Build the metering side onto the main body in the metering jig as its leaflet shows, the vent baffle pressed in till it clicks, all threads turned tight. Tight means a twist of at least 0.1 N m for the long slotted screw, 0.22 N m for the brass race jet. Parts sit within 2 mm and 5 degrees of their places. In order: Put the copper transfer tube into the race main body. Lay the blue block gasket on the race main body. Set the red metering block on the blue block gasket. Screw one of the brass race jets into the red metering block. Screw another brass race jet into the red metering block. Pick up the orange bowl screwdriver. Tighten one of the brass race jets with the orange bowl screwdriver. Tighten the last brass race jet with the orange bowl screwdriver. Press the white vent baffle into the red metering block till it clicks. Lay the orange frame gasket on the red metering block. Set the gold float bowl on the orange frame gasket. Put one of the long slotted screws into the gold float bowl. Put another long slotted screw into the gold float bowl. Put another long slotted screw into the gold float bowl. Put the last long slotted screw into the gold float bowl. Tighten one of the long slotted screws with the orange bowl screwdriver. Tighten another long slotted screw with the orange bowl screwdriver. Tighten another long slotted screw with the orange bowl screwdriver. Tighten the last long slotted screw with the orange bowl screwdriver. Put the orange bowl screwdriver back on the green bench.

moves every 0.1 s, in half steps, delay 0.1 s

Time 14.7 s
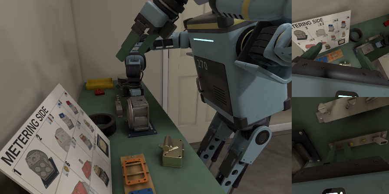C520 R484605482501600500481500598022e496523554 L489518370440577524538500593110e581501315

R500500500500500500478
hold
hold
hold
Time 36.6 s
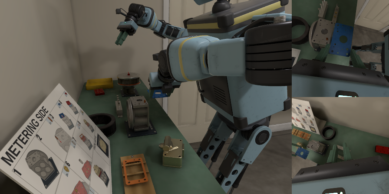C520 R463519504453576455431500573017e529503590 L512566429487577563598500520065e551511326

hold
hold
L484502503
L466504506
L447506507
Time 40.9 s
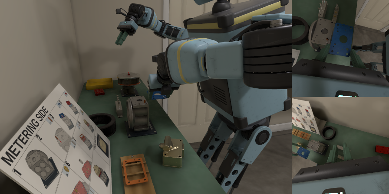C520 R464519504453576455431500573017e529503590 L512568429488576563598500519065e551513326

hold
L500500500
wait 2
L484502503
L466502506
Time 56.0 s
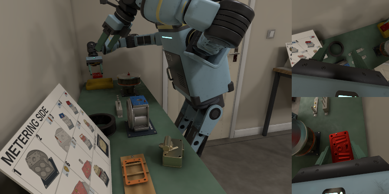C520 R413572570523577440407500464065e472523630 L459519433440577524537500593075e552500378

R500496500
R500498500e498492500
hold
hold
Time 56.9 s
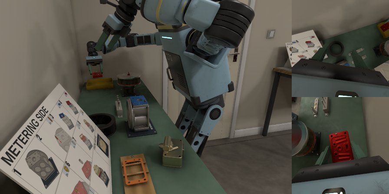C520 R413572569523577440407500464065e473522629 L459519432440577523537500593075e553500377

B494519499
B493523499
B492527499
B491530500
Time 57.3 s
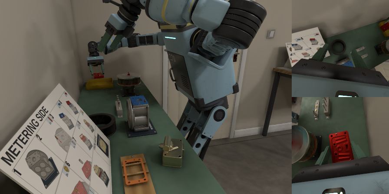C520 R418572561523577440407500464065e478522620 L463519424440577524537500593075e558500368

B491532500
B490534499
B489536499
B489537499
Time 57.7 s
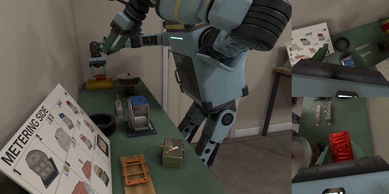C520 R425572548523577440407500464065e486522606 L470519411440577524537500593075e564500354

B489537499
B489537499
B489536499
B490534499
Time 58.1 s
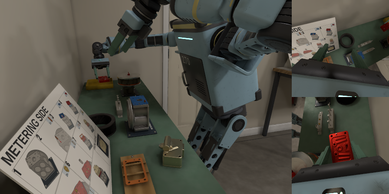C520 R433572533523577440407500464065e494522592 L478519396440577524537500593075e572500339

B490531500
B491528500
B492525499
B494522499
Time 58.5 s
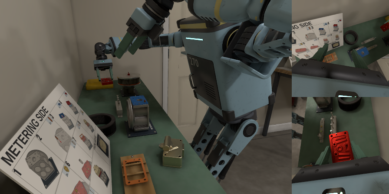C520 R440572521523577440407500464065e500522580 L485519384440577524537500593075e578500328

B495517500
B496512500
B498508500
hold
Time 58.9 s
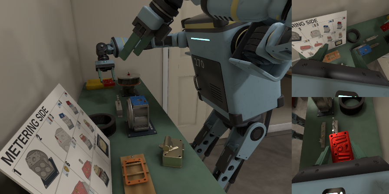C520 R443572515523577440407500464065e503522575 L488519378440577524538500593075e581500322

hold
hold
hold
hold
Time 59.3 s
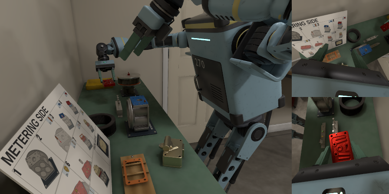C520 R443572515523577440407500464065e503522575 L487519378440577524538500593075e581500322

hold
hold
hold
R515486485500502500500
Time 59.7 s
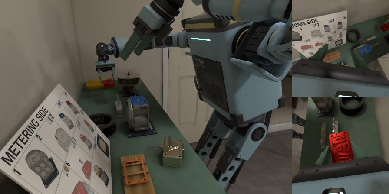C520 R443572515523577440407500464065e503522575 L488519378440577524538500593075e581500322

R532472468500504500500
R547462451500506500500
R558462439498506500500
R564470432498506500500
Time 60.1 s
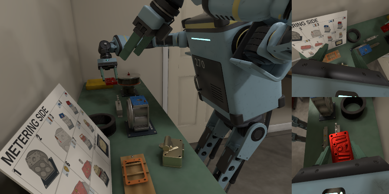C520 R451566507520577440405500468065e507519580 L488519378440577524538500593075e581500322

R566478432
R568482430500504500500
R568486430500506500500e502486502
R570490430e498486498
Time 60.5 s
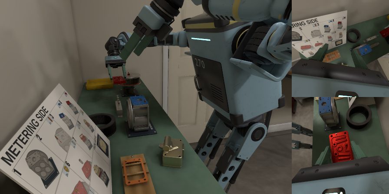C520 R466562492518577439404499471065e509517582 L488519378440577524538500593075e581500322

R568492430498504498500e493490492
R568496430498504498500e487492485
R568496430500504500500
R568500430500506500500
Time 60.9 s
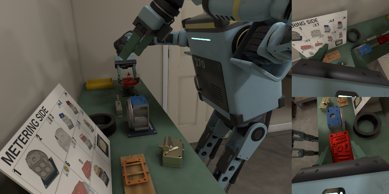C520 R481561476516577438403500475065e506515579 L488519378441577524538500593075e581500322

R568504430498506500500
R560508440498506500500
R549508451
R534506466500504500500
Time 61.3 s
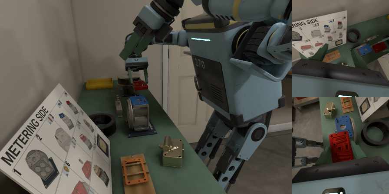C520 R494563462513577437402500479065e501514572 L488519378440577524538500593075e581500322

R521506479
R511502491
hold
hold
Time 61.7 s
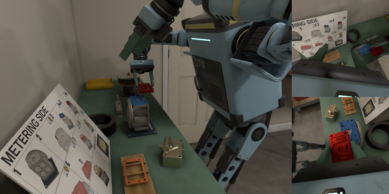C520 R499564458513577437402500480065e499514570 L488519378440577524538500593075e581500322

hold
hold
R495498484e491492483
R488496467
R481494453
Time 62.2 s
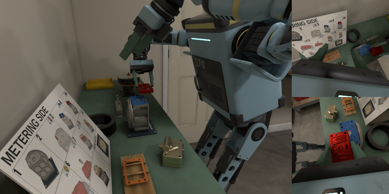C520 R497564455513577437402500480065e497513566 L488518378440577524538500593075e581500322

R477494444500498500500
R478494440
R480496443502498500500
R485506459
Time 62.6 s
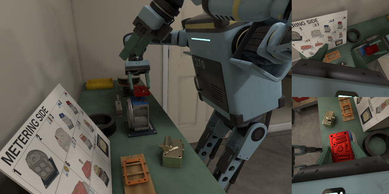C520 R493563442514577438402501479065e492513554 L488519378440577524538500593075e581500322

R491514479500500502500
R496514494
R500508500
R500504500
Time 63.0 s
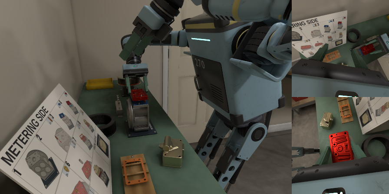C520 R491566440513577438402500479065e491514551 L488519378440577524538500593075e581500322

hold
hold
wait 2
R502504502
R502508502
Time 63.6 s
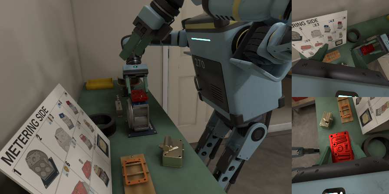C520 R491566439513577438402500479065e491515551 L488519378440577524538500593075e581500322

R500510502
R500508500
R500510500
R502510500
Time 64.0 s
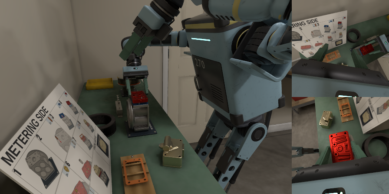C520 R491568440513577438402500479065e491516550 L488519378440577524538500593075e581500322

R502510502e500498498
R500508502500498500500
R500506502
hold
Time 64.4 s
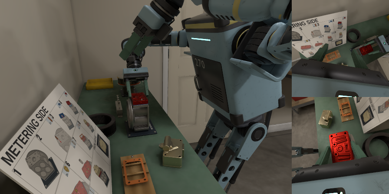C520 R492570440514577438402500478065e491516550 L488519378440577524538500593075e581500322

hold
R500500502500500500500
hold
hold
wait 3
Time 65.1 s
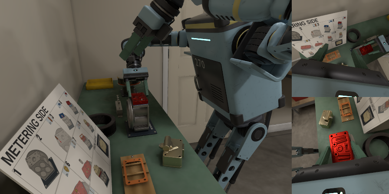C520 R492570440514577438402500478065e491516550 L488519378440577524538500593075e581500322

R500500502502500500510
hold
hold
hold
hold
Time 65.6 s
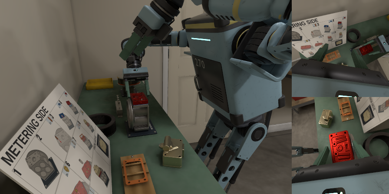C520 R492570440514577438402500478075e491516550 L488519378440577524538500593075e581500322

hold
R500486504
R500468508498500500500
R497454512
R497450518500498502460
